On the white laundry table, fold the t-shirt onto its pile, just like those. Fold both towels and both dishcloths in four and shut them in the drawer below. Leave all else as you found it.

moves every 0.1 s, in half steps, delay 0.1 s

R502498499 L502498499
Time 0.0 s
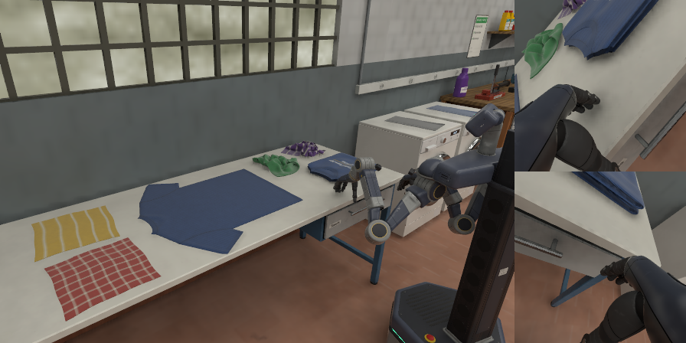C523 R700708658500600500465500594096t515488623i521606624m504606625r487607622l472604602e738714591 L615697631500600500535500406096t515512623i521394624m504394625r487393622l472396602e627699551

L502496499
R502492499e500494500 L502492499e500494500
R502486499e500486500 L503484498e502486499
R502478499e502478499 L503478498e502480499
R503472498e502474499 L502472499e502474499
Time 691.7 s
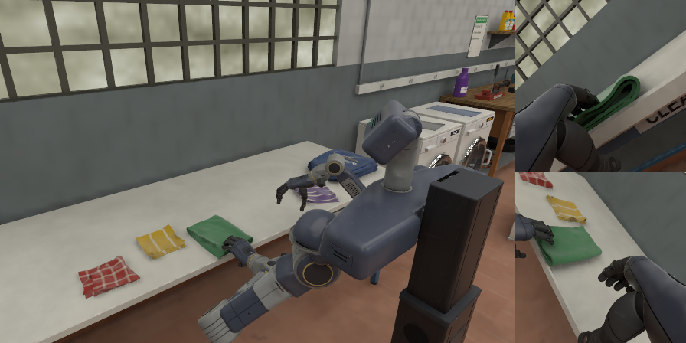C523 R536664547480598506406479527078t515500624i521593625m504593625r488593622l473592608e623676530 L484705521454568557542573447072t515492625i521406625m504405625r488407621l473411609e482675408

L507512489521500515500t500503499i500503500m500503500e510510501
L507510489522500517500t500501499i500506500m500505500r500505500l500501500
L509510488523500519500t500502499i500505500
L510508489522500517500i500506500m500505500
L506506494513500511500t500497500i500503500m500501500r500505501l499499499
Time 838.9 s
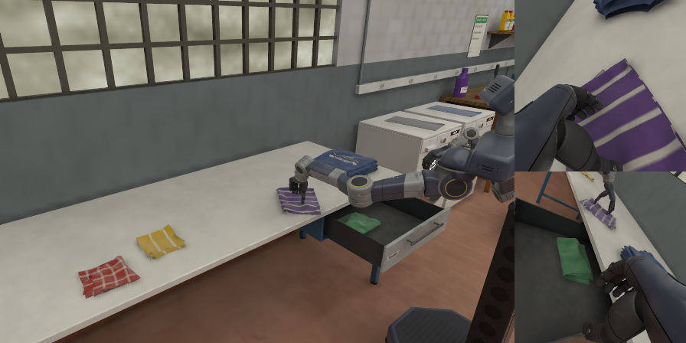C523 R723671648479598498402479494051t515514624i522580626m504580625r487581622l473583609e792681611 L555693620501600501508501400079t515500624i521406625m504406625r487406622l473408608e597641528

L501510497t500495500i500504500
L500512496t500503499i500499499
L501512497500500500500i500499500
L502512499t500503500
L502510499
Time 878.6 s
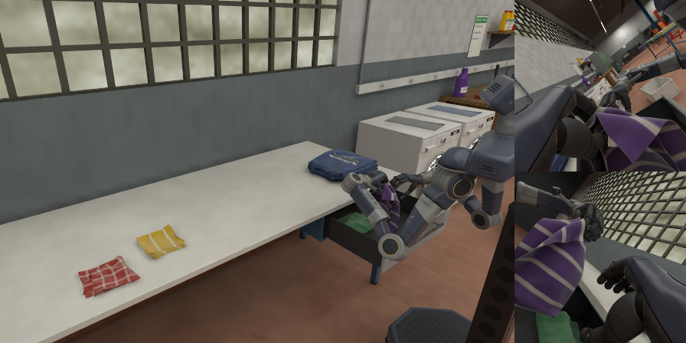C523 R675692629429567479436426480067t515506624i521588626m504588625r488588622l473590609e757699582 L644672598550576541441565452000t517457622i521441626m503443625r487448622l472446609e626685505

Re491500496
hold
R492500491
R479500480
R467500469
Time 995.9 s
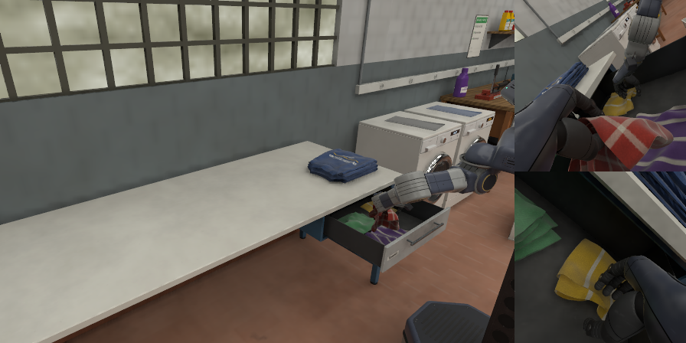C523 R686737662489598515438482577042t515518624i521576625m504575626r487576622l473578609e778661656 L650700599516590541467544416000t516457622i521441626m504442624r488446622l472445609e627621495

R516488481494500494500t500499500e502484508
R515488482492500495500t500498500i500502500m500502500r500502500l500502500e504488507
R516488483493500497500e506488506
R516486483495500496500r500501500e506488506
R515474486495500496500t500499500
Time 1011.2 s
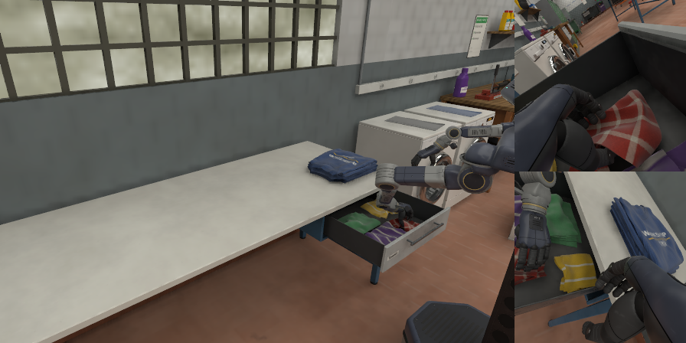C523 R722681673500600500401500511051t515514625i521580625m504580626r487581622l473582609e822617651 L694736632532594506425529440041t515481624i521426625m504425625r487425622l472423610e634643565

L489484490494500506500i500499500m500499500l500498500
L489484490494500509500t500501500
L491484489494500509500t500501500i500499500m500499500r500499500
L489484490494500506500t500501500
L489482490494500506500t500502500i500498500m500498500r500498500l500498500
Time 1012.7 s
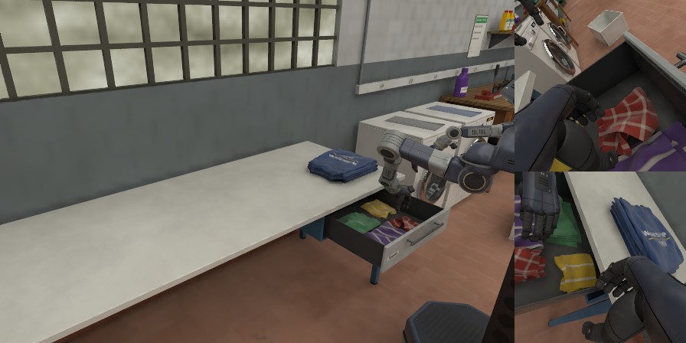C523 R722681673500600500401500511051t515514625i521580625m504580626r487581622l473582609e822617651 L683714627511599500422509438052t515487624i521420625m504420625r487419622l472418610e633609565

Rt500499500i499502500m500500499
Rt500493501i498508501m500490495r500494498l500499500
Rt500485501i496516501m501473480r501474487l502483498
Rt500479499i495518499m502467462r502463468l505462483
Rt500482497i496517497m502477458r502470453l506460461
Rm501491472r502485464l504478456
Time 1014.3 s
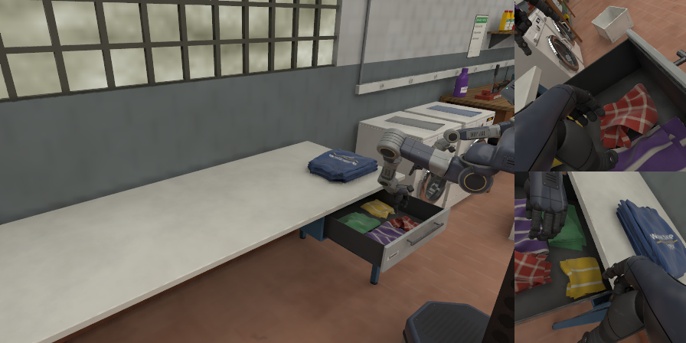C523 R717685666500600499401500511066t515492624i515602625m506544575r490540566l479539560e818616654 L679711624510599501425508434052t515487624i521420625m504420625r487419622l472418610e632606561

R470524455496502500500t500508501i500492501m500500499r500500499 L472484482499490503500
R468522456497500502500t500499499i500500499m500500501r500500501l500500501e463498520 L472484482499490503500
R468524456497500502500t500502499i500497499 L470484481502490503500
R470524455i500498499 L471484480501490502500
R471522457498502501500t500504500 L475484482501492502500
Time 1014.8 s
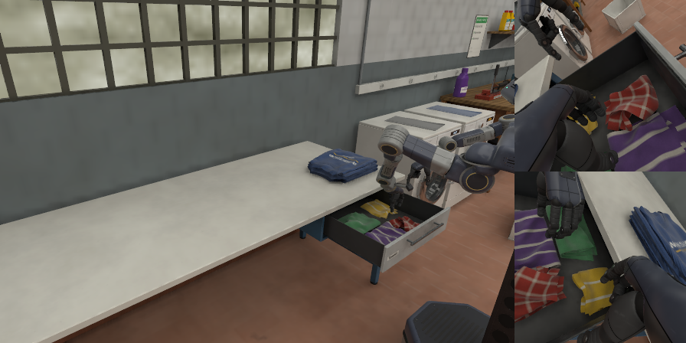C523 R708692654499600495401500512054t515499625i516593625m506544574r490540566l478539560e809616659 L670707620507600503432507427052t515487624i521420625m504420625r487419622l472418610e629601553

R483512473t500506501i500493501m500500499r500500499l501500499 L487488489501496502500e493500476
Rt500502500i499500500m501500500l501500500 L495496496e489518481
Rm501500500 Le486526481
Ri500503500m500500501 Le485528479
Rm499500500 Le486532481
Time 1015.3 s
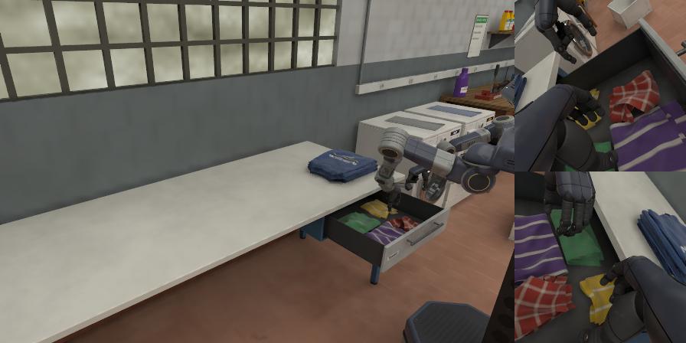C523 R705695649498600494401499513048t515503625i515590625m507544574r490540566l479539560e804618661 L667705617506600504435507424052t515487624i521420625m504420625r487419622l472418610e627602546

Le485530476
Le486534478
Le486536473
Le488544477
Le489548474
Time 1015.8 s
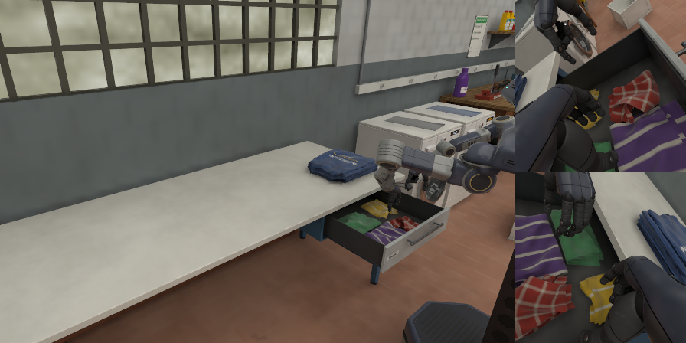C523 R705695649498600494401499513049t515503624i515590626m506544574r490540566l479539560e804618661 L667705617506600504435507424052t515487624i521420625m504420625r487419622l472418610e623610539

Le491552473
R494504490t500502500i500499500 L497496495500498500500e492544467
R481514472497500499500t500511500i500490500m500500498r500500499l500500499 L486488488499494503500e495524465
R472522458496500500500t500505500i500496500m501500500r500500501l499500500 L475484482500490504500e498498466
R468524456t500503500i500497500l500500501 L471484483502490503500e501482474
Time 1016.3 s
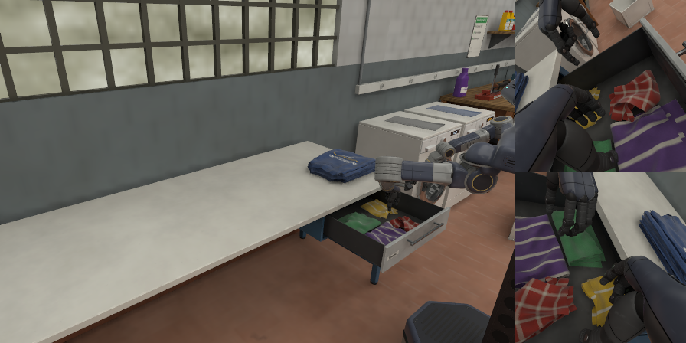C523 R703697646499600493401500513044t515506624i515588626m506544574r490540566l479539559e802620662 L665704616505600503437506423052t515487624i521420625m504420625r487419622l472418610e620621530

R475528463498500501500m500500501r500500501l500500501 L476486484501492502500e501482478
R489542481 L486492488500494500500
R500552496e491536501 L493498492
R502552499 L496500493500498500500
R502552499 L496500493
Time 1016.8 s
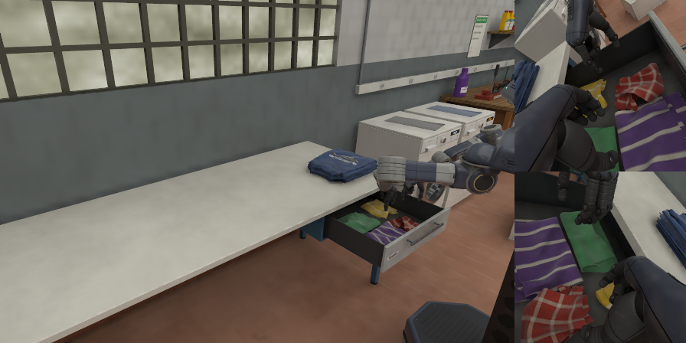C523 R697707639498600491401499513040t515509624i515585626m506544574r490540567l479539560e795630664 L659701613503600504442506419052t515487624i521420625m504420625r487419622l472418610e620618524

R502552499 L494498494500498500500
R503552501 L494498494500496500500
R503552498 L493498492
R502552499 L495500491501498502500
R502554499 L496500493500498500500
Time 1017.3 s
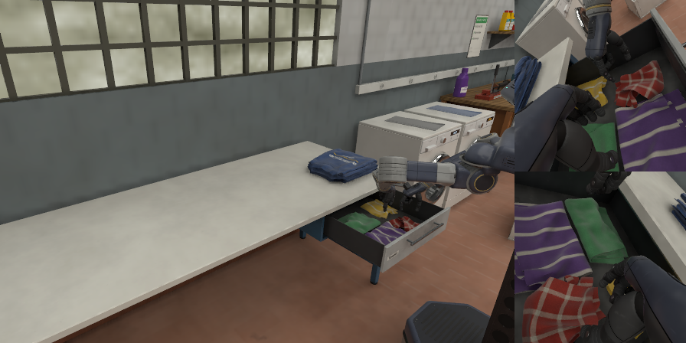C523 R697722639498600491401499513040t515509624i515585626m506544574r490540567l479539560e794642662 L657701611503600504444505417052t515487624i521420625m504420625r487419622l472418610e621617522

R502542499 L495500496500498500500
R502520499
L501498497
hold
hold
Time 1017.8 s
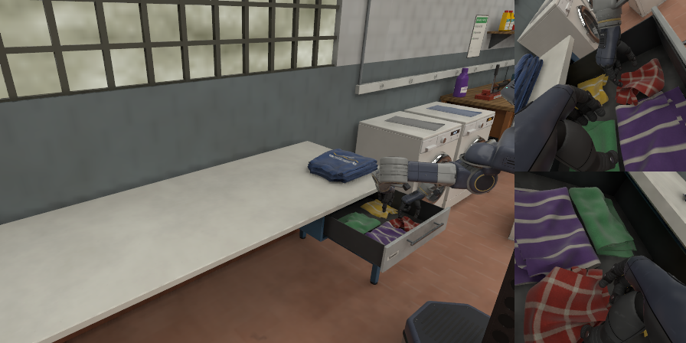C523 R698731639498600492401499513040t515509624i515585626m506544574r490540567l479539560e794649660 L656701611503600505445506417052t515487624i521420625m504420625r487419622l472418610e621617521

hold
R502508499498502501500t500499500e496502500
R502518499498504501500t500498500i500501500
R502520499497504499500
R503520498497504499500t500498500i500502500
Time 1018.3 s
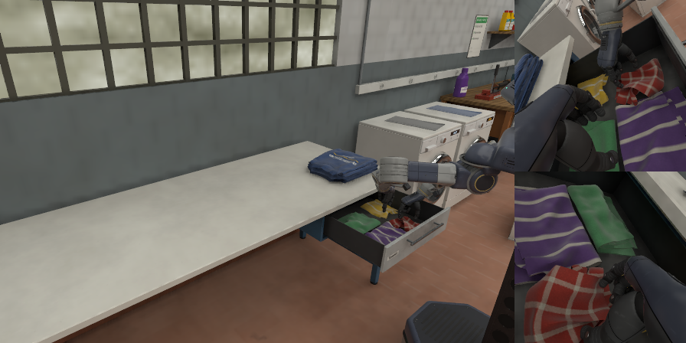C523 R698733639498600490401499515041t515508624i515585626m506544574r490540567l479539560e794650660 L656701610503600505445506417052t515487624i521420625m504420625r487419622l472418610e621617521

R504520500498504501500i500502500
R504520500498504501500t500498500i500502500
R502520499498504501500i500502500
R502520499
R502516499500502500500
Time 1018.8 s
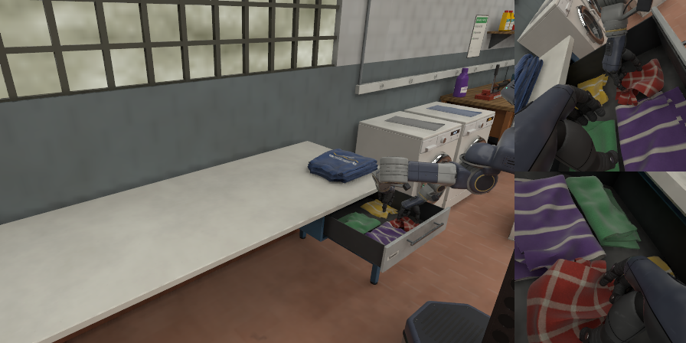C523 R698739639497599488402499518045t515506624i515588626m506544574r490540567l479539560e795655657 L656701610503600505445506417052t515487624i521420625m504420625r487419622l472418610e621617521

R502510499
R502506499
R502508499
R502510499
R503512501
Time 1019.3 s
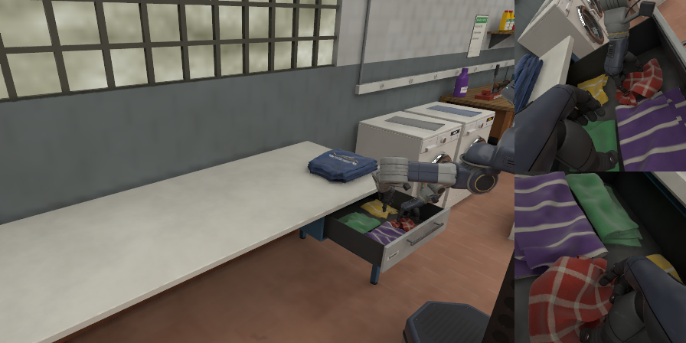C523 R698741639496599489402498519045t515505624i515588626m506544574r490540567l479539560e795657656 L656701610503600505445506417052t515487624i521420625m504420625r487419622l472418610e621617521

hold
hold
Rt499501500
hold
Ri499502499
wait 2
R503510501i500502500
R504508500500500500500t499500500i500503500
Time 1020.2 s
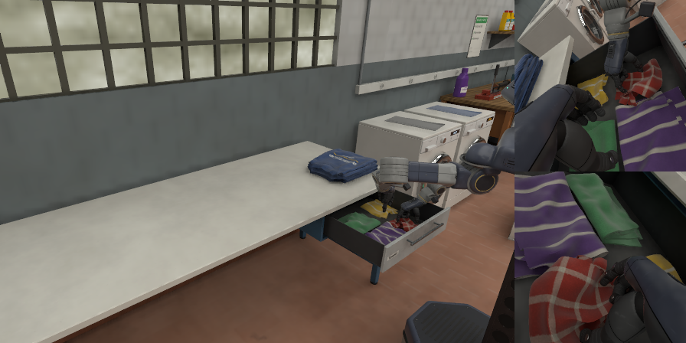C523 R698741639496599488402499519046t515505624i515588625m506544574r490540567l479539560e795657656 L656701610503600505445506417052t515487624i521420625m504420625r487419622l472418610e621617521

R505506501500498500500i500504501
R504506502502496499500t499498500i500505501
R503508505502494499500t499497500i500504500
R505508504502494499500t499495500i500506500
R505508504502496499500t499494500
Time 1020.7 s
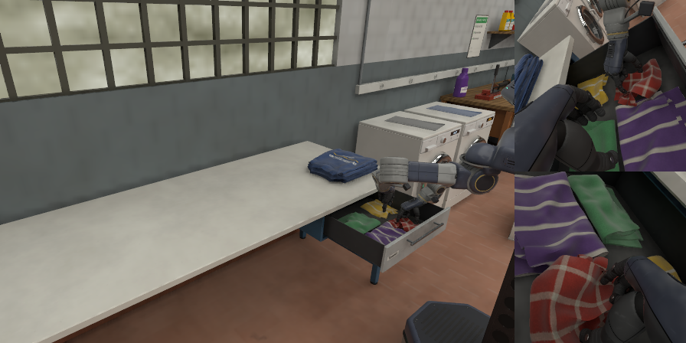C523 R698741639496599489401498516048t515504624i515591626m506544574r490540567l479539560e794655658 L656701610503600505445506417052t515487624i521420625m504420625r487419622l472418610e621617521

R505508504502496499500t498493500i500506500
R507508503502494499500t498493499
R507508503502494499500t497491499i500506499
R505508504502494499500
R505508504502494499500t497490499i500506499
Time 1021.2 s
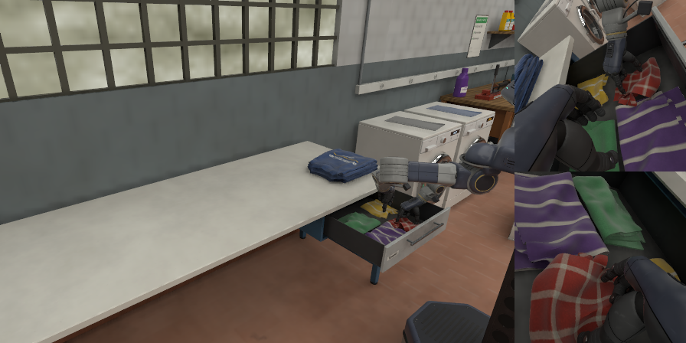C523 R698741640497599489401498512055t516500624i515596626m506544574r490540567l479539560e792652660 L656701610503600505445506417052t515487624i521420625m504420625r487419622l472418610e621617521

R505506504502494499500
R505508504503496498500t498492498i500505499
R507508503502494499500
R507506503502494499500t499495498
R505506504503494501500t499498500i500501500
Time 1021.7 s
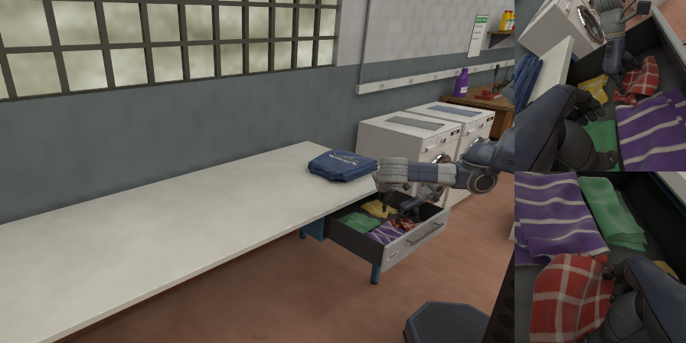C523 R699741641498600490400499507065t515493624i515602625m506544574r490540567l479539560e788647662 L656701610503600505445506417052t515487624i521420625m504420625r487419622l472418610e621617521

R505506504t500499500
R505506504502496499500
R505506504502494499500t500498499i500503499
R505508504502494499500t499497499
R505506504502494499500i500504499
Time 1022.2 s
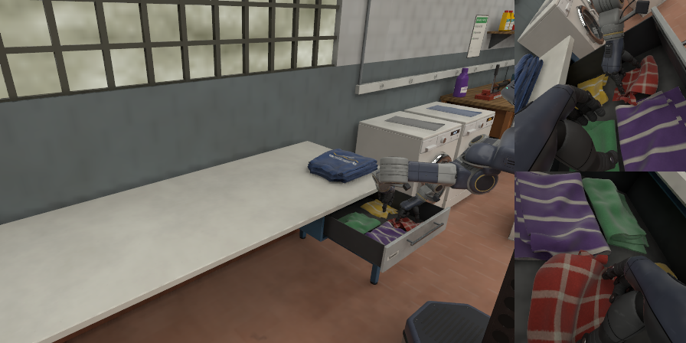C523 R699741642498600491400498502066t516492624i515602625m506544574r490540567l479539560e785643663 L656701610503600505445506417052t515487624i521420625m504420625r487419622l472418610e621617521

R505506504502494499500t498495498i500505498
R505506504503494501500t498495498i500505498
Rt498495498
Ri500505498
Ri500505498
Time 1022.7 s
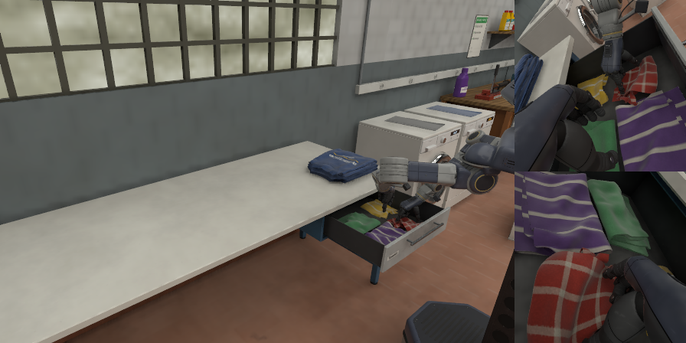C523 R699742643498600493400498497071t515487622i515604624m506544574r490540567l479539560e782639665 L656701610503600505445506417052t515487624i521420625m504420625r487419622l472418610e621617521

R503504501501500497500t499500500
Rt500502500
Rt500503501i499505498
Rt501501501i499503499
hold
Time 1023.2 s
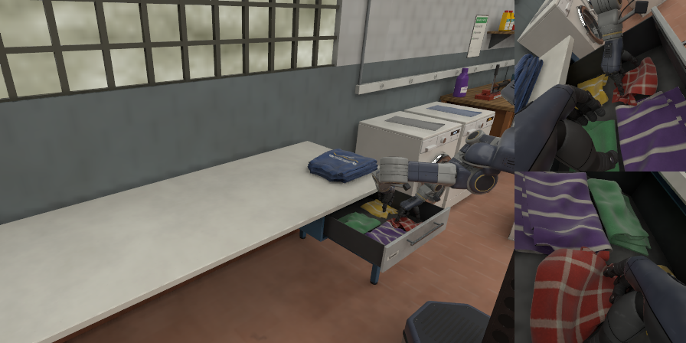C523 R700742643499600493400498497072t514488622i515608623m506544574r490540567l479539560e781639665 L656701610503600505445506417052t515487624i521420625m504420625r487419622l472418610e621617521

Ri500499500
Ri500498501
R501496497i500497501
R502488496i500496502
R503482498
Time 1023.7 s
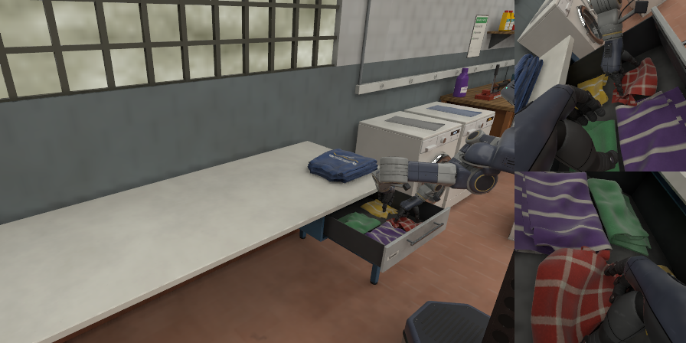C523 R700742643499600493400499497073t515488623i515608623m506544574r490540567l479539560e781639665 L656701610503600505445506417052t515487624i521420625m504420625r487419622l472418610e621617521

R502478499
R501478497
R501480497t500504502i500498501
R499480491499508498500t500506502r500500499l500500499
R494476487501520497500t500512503i500493503m500500499r500500498l500500498
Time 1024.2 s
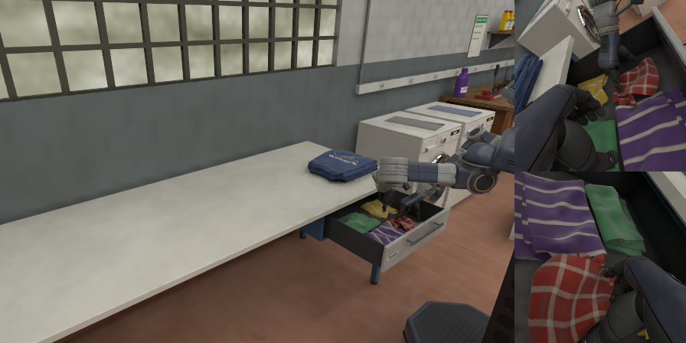C523 R700736643500600493400499498070t515490624i515605624m506544574r490540567l478539560e782634665 L656701610503600505445506417052t515487624i521420625m504420625r487419622l472418610e621617521

R493472485502526499500t500504500i500496501m500500501r500500499l501500500
R492470486503528501500t500503499i500494500m500500501
R492472486503530501500i500495500r500500501l500500501
R492474486503530501500t500503500i500495500
R492482486503530501500t500503500i500497500m500500499
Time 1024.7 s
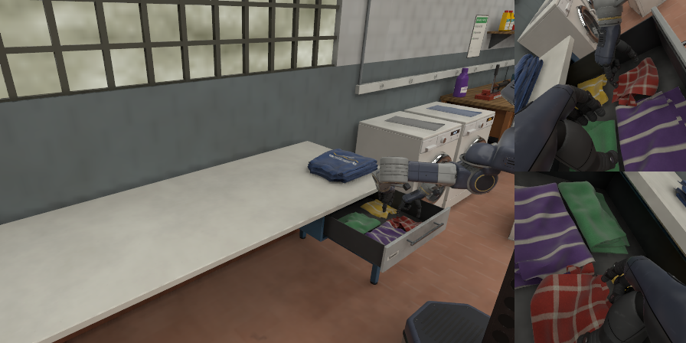C523 R697729639498600494403500524057t515498624i515595625m506544575r490540566l479539560e796653658 L656701610503600505445506417052t515487624i521420625m504420625r487419622l472418610e621617521

R490494487503532498500t500511501i500490501m500500498r500500499l500500499
R491500489503532498500t500504500i500496500m500500499r499500500l501500500e483552473
R493502488503532498500t500507500i500492500r500500499l501500499e479548473
R493502488503534498500t500498499i500502499r500500501e476546472
R493502488502534499500t500503500i500497500r501500500e472544473
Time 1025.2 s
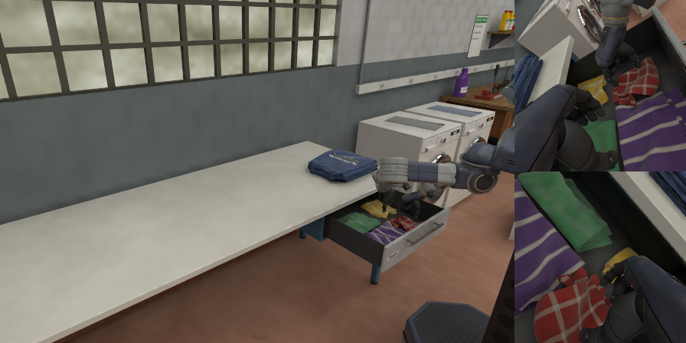C523 R695728636499600497415500553043t515506625i515586626m506544574r490540565l479539559e794668650 L656701610503600505445506417052t515487624i521420625m504420625r487419622l472418610e621617521

R491500489504534500500t500500499i500501500m500500501r500500501l500500501
R492502491503534498500t500501500i500498500
R494502490503534498500t500503500i500496500r499500500
R494502490503532498500t500501500i500499500
R495502491502522499500i500501500
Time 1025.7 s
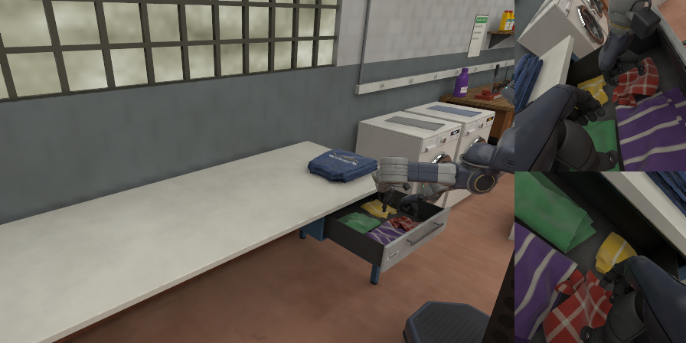C523 R692728634499600500437499577041t515508624i515584625m506544574r490540566l479539560e785679642 L656701610503600505445506417052t515487624i521420625m504420625r487419622l472418610e621617521

hold
hold
hold
hold
R497506495500492500500t500499500i500501500
R493514488500482500500t500497500i500503500
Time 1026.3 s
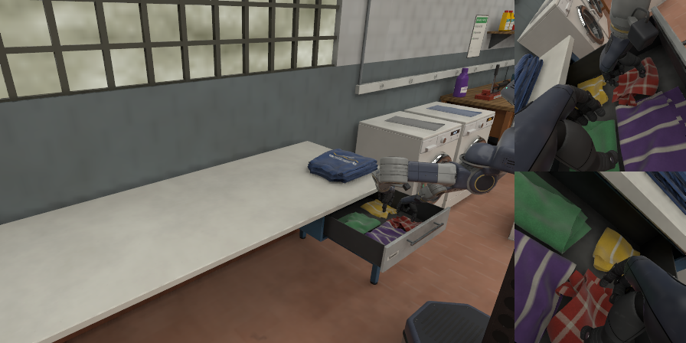C523 R692728633500600501442499581042t515508624i515586625m506544574r490540566l479539560e782682639 L656701610503600505445506417052t515487624i521420625m504420625r487419622l472418610e621617521

R493518488500480500500e501488513
R491520489500480500500t500497500i500503500
R490518487500478500500
R492518486500480500500
R496516493501488502500
